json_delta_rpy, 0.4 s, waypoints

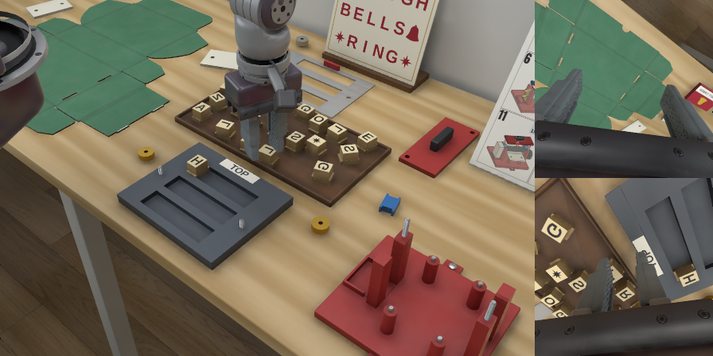R 365 -349 864, -1 1 -100, -72 69 1, 30. L 459 198 1052, 0 0 -100, 0 100 0, 94. Base. Camera -277 -563 1396, 71 23 -66, 30 -95 -1

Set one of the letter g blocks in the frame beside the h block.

{"right": {"position": {"x": 19.4, "y": -63.0, "z": 0.0}, "rotation": {"roll": -0.5, "pitch": 0.2, "yaw": -40.6}}, "left": {"position": {"x": -0.1, "y": 0.1, "z": 0.0}, "rotation": {"roll": 0.1, "pitch": -0.1, "yaw": 0.0}}, "base": {"forward": -0.1, "left": 0.0, "turn_left": 0.0}}
